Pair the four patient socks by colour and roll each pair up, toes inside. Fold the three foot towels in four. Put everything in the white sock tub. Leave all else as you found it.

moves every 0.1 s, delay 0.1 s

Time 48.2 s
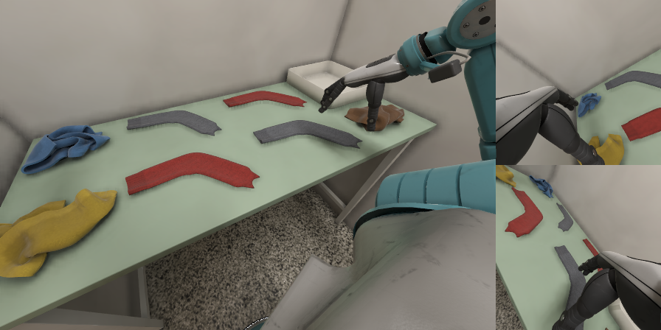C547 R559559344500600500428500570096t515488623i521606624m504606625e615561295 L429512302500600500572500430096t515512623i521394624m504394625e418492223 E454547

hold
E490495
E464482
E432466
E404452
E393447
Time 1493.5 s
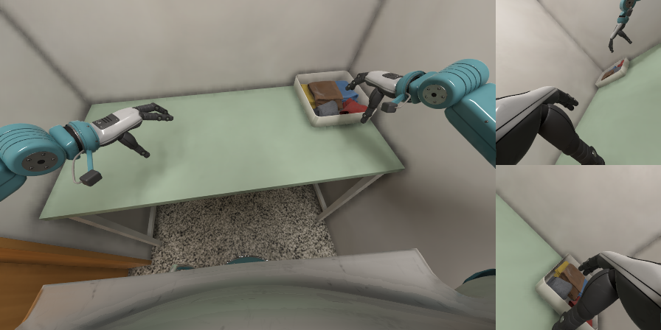C558 R583593362495596527481473594096t515487623i521606624m504606625e623568263 L438593329527588538448547428096t515512623i521394624m504394625e369565236 E495558

hold
hold
hold
hold
hold
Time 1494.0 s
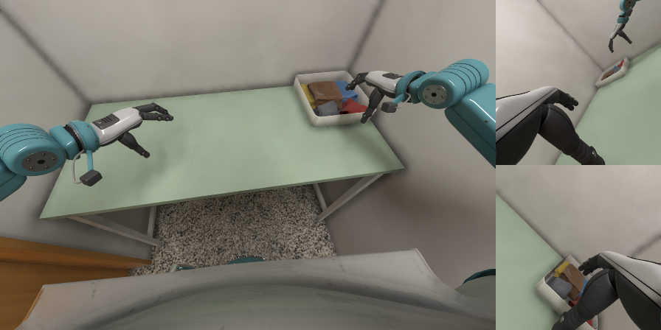C558 R583593362495596527481473594096t515487623i521606624m504606625e623568263 L438593329527588538448547428096t515512623i521394624m504394625e369565236 E495558

hold
hold
hold
hold
hold
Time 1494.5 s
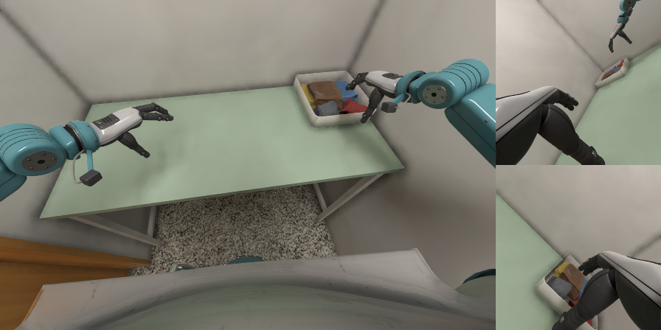C558 R583593362495596527481473594096t515487623i521606624m504606625e623568263 L438593329527588538448547428096t515512623i521394624m504394625e369565236 E495558

hold
hold
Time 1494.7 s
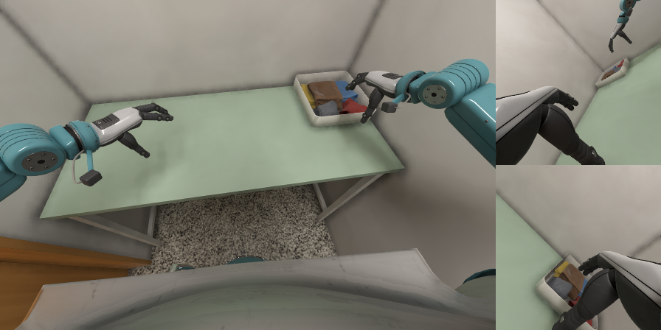C558 R583593362495596527481473594096t515487623i521606624m504606625e623568263 L438593329527588538448547428096t515512623i521394624m504394625e369565236 E495558

hold
hold
hold
hold
hold
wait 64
done
